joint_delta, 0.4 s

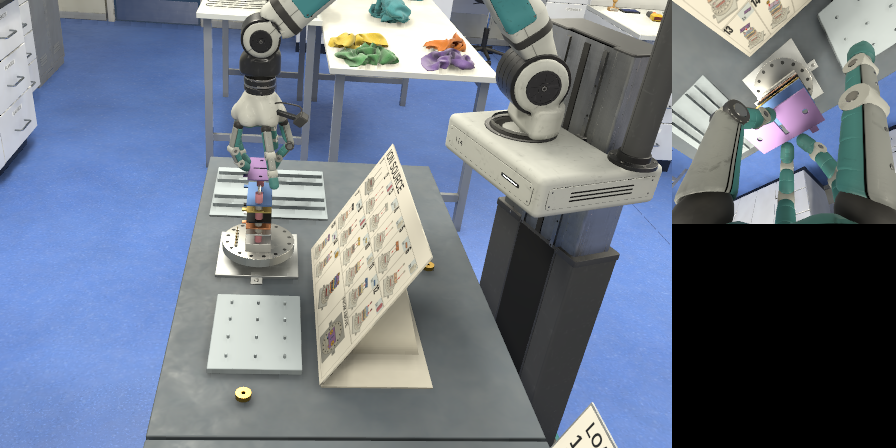R joints 16 28 104 0 49 3, 567 -141 222, -1 0 -100, 95 -31 -1, 38, tips 0 -29 146, 100 -33 140, 12 23 145, -11 23 146, -90 -29 145. Torso joints 803. Base. Camera 911 1027 793, -35 -79 -50, -93 37 8

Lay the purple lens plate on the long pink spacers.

R500507501504490498485t500516493i501500500m496488495r504487494l500500500 B500500500
